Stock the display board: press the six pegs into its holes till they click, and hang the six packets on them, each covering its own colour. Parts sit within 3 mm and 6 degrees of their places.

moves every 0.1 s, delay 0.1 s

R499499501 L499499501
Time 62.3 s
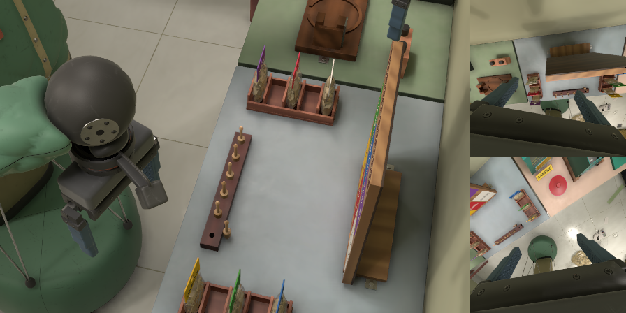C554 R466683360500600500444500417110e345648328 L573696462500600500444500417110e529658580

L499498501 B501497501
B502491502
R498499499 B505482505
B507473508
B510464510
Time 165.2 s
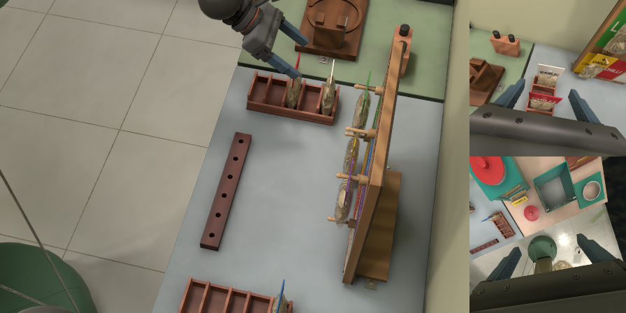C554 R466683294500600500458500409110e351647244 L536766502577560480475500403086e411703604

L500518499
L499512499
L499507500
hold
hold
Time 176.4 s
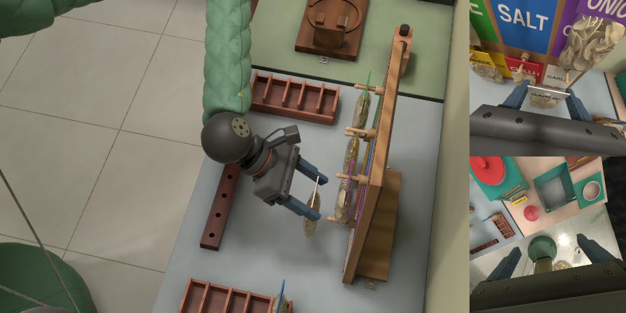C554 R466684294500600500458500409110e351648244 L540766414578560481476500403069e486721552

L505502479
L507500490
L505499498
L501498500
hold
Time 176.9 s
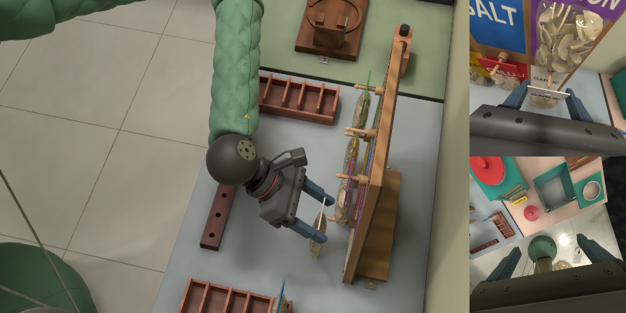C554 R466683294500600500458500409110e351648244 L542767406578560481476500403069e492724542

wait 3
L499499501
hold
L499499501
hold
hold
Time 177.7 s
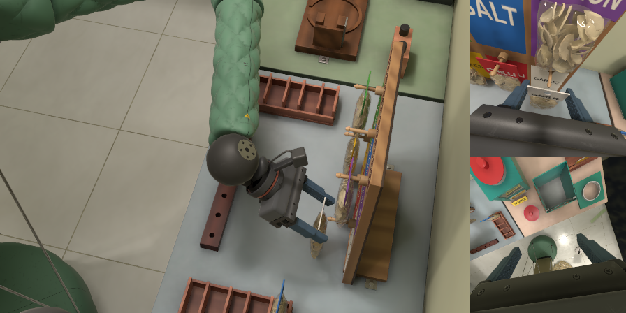C554 R466684294500600500458500409110e351648244 L543768406578560481476500403069e492724542

hold
L504498499
L509498498500499499500
L513499497
L514499496e505500492
L512500497e505498491
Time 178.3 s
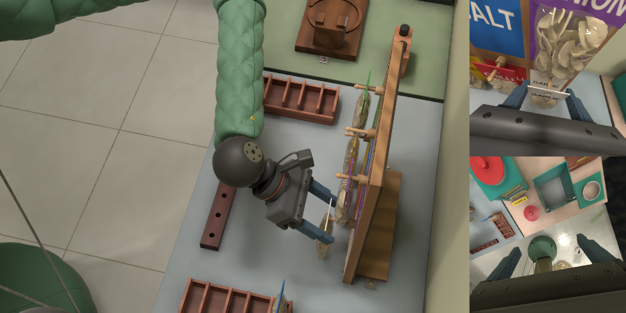C554 R466684294500600500458500409110e351648244 L547768405578559481477500403069e493724541

L509501498
L504500499
hold
hold
hold
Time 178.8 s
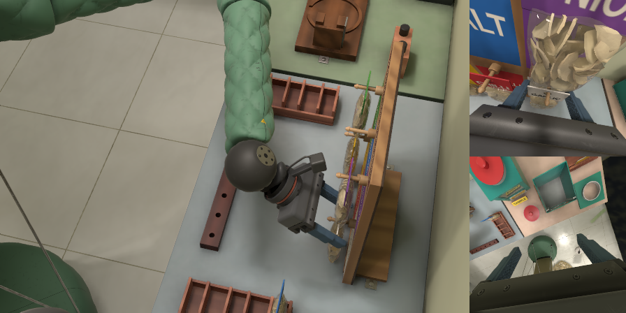C554 R466684294500600500458500409110e351648244 L551769404578559481477500403069e494724540

L499499500500500500517
hold
hold
hold
L496497501
L491494502
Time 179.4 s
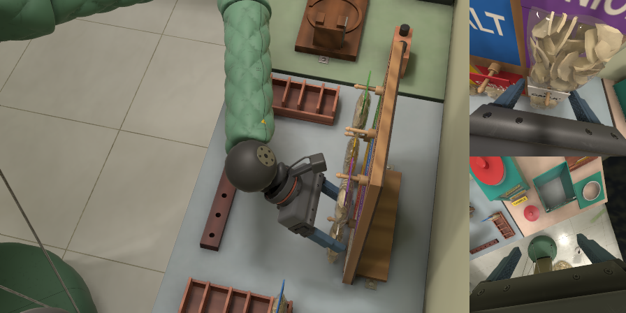C554 R466684294500600500458500409110e351648244 L550769404578559481477500403086e494724540

L483490504
L473486507
L467484503
L467485493e506499490
L470489477e515500475
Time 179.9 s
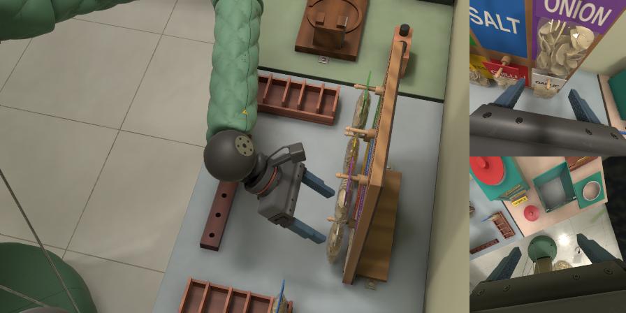C554 R466683294500600500458500409110e351648244 L538763406578559481477500403086e493723541

L477494462e522504459
L479497452500500501500e525507446
L481497449e524507442
L481497449e521508440
L482497451500501500500e517508443
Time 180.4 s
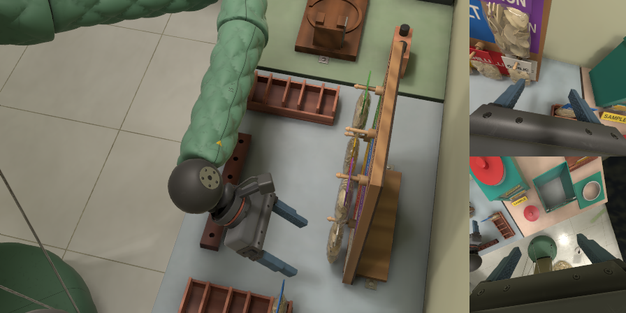C554 R466684294500600500458500409110e351648244 L526761383578560481477500403086e505725514

L486497461e512505454
L490498475e507504468
L494498487e504503483
hold
hold
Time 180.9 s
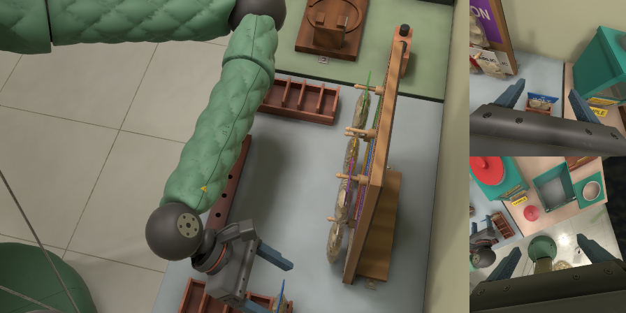C554 R466684293500600500458500409110e351648244 L521760367578560481476500403086e509726500

hold
hold
L502501502
L504505503
L505512503500501501500
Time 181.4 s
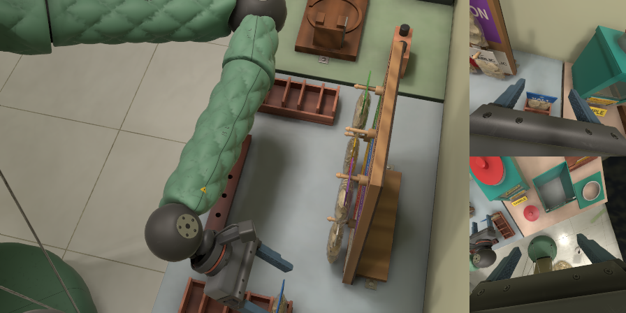C554 R466684293500600500458500409110e351648244 L521761367578560481476500403086e508726501

L504517503
L502520503
L500520502e498511498
L500515501e499507498
L499509501
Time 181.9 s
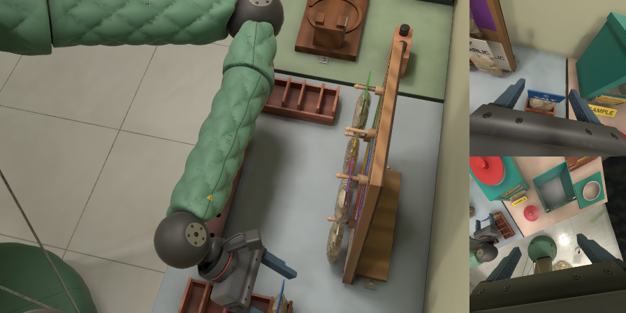C554 R466684294500600500458500409110e351648244 L523771368577561480475500403086e507731502

L499504501
hold
hold
L499499502500500500482
hold
hold
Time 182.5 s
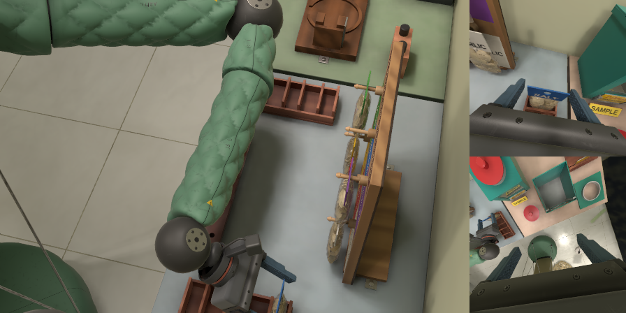C554 R466684293500600500458500409110e351648244 L523773368577561480475500403078e507732502

hold
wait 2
L500495501
L500489501
L499480501
L499469501e503486498
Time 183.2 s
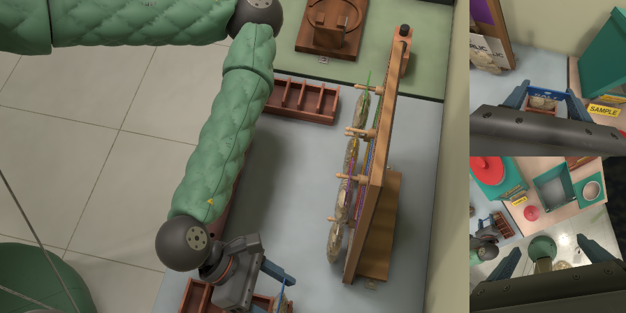C554 R466684293500600500458500409110e351648244 L523770368577561480475500403069e507730502

L501463504e502483500
L503463511e500483508
L507469524e496485523
L511475538e491487539
L515478548e485490548
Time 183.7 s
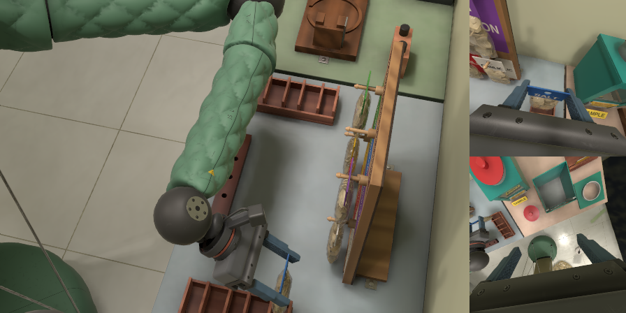C554 R466684293500600500458500409110e351648244 L524754373577561480475500403069e507722508

L515480550e482490550
L516481551500499499500e480489550
L516483551e477494551
L517481551e474491550
L516482551e472492548
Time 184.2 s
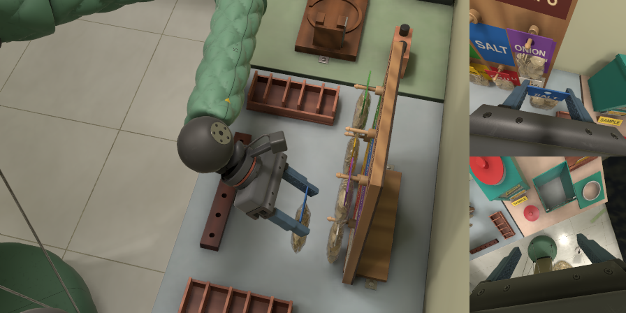C554 R466683294500600500458500409110e351648244 L534743403577560480475500403069e493714542

L515481550e471493545
L516481550e470491542
L517484541
L518487529500499500500
L517492517
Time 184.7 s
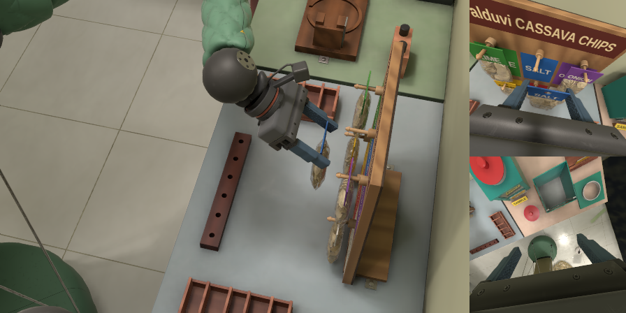C554 R466683294500600500458500409110e351648244 L544734428578560481476500403069e478710563

L512496505
L507498500
hold
hold
hold
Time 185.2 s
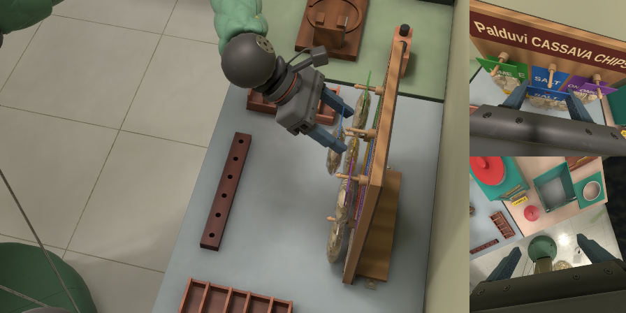C554 R466684294500600500458500409110e351648244 L549733430578560481476500403069e477710564

hold
hold
L499498498
hold
L498498499
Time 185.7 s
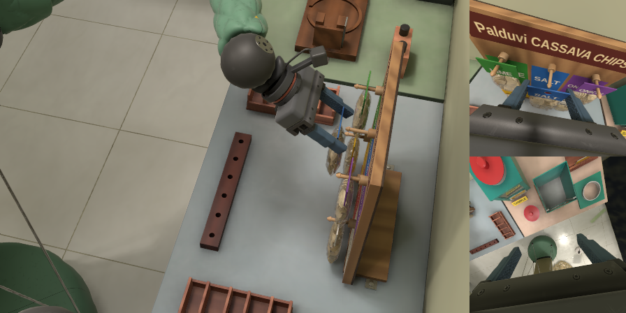C554 R466684294500600500458500409110e351648244 L549733430578560481476500403069e478710563

hold
hold
L501498499
L504499498
L508499497
L511499497500500499500
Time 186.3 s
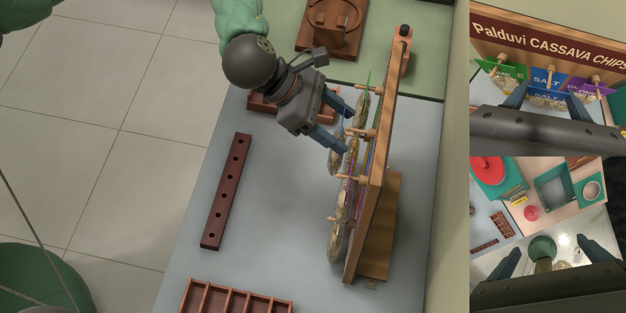C554 R466683294500600500458500409110e351648244 L550733430578560481476500403069e479710562

L513499496
L512499496
L508499498
L503500499
L501499499
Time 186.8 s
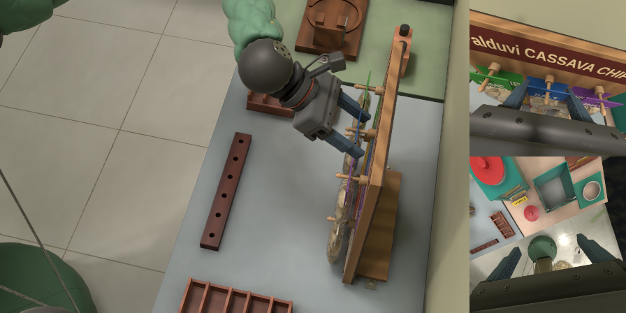C554 R466684294500600500458500409110e351648244 L556734428578560481476500403069e480711560

hold
hold
hold
L498498500500500500517
hold
hold
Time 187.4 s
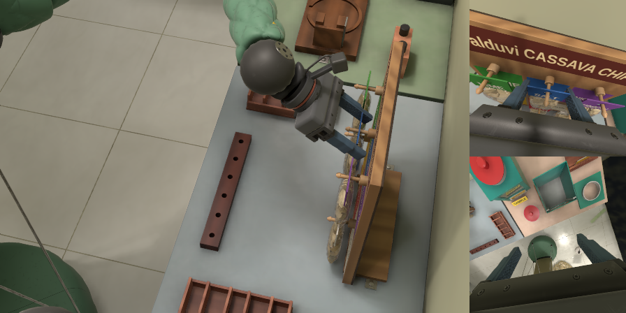C554 R466684294500600500458500409110e351648244 L557734428578560481476500403082e481711560

hold
L495498500
L488498502
L477498505e496497505
L464498509
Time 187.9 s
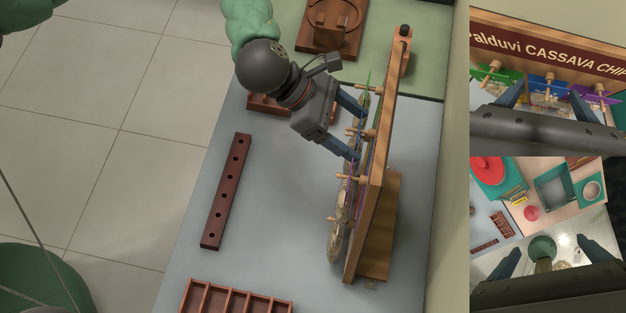C554 R466684294500600500458500409110e351648244 L552734429578560481476500403086e479710562

L457498511
L456499510
L461499509
L472499506
L484499503
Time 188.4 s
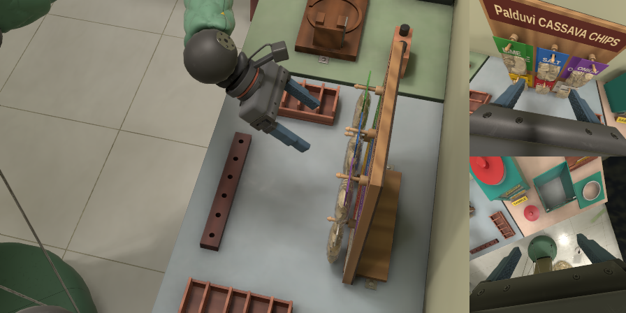C554 R466683294500600500458500409110e351648244 L531734434578559481476500403086e472710569

L493499501
hold
hold
hold
hold
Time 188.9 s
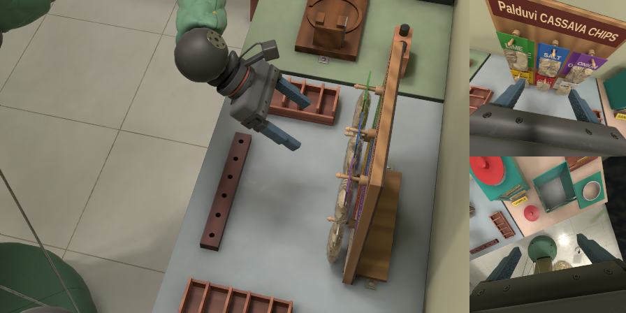C554 R466684294500600500458500409110e351648244 L530734435578560481476500403086e471711570

hold
hold
hold
hold
hold
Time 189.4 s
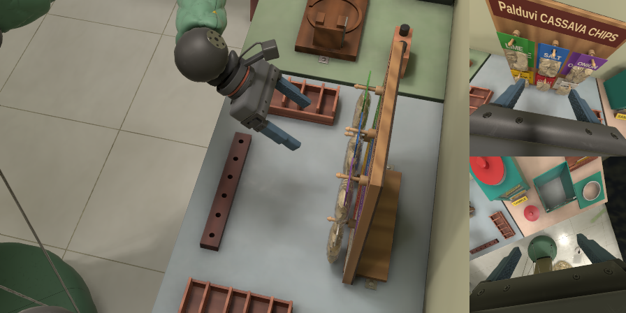C554 R466683294500600500458500409110e351648244 L530734435578560481476500403086e471711570

done
